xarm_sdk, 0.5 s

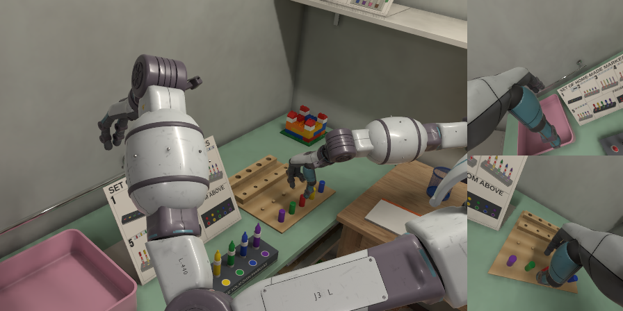R 637 -274 109, -1 0 -100, 97 -25 -1, 28, tips 21 24 153, 22 92 154, 8 54 92. L 752 316 465, 0 0 -100, -100 0 0, 119, tips 22 14 152, 30 -130 154, 6 -130 154. Base. Camera 22 889 1050, 52 -67 -54, -77 -64 6
right.set_servo_cartesian([637.2, -273.6, 109.1, -179.5, 0.2, 75.8])
right.set_gripper_position(203)
right.move_thumb(21.1, 24.3, 153.4)
right.move_index(21.8, 92.3, 154.5)
right.move_middle(8.2, 54.0, 92.5)
left.set_servo_cartesian([752.0, 316.0, 465.4, 179.9, 0.0, -90.0])
left.set_gripper_position(850)
left.move_thumb(21.5, 13.6, 151.9)
left.move_index(29.9, -129.6, 153.6)
left.move_middle(5.8, -130.1, 154.5)
base.move(0.0, 0.0, 0.0)

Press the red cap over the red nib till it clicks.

right.set_servo_cartesian([641.4, -319.0, 80.9, -179.6, 0.3, 75.2])
right.set_gripper_position(202)
right.move_thumb(21.1, 23.7, 153.3)
right.move_index(21.7, 92.0, 154.4)
right.move_middle(8.1, 54.4, 92.2)
left.set_servo_cartesian([751.8, 315.9, 464.8, 179.8, 0.0, -90.0])
base.move(0.1, -0.1, 0.0)
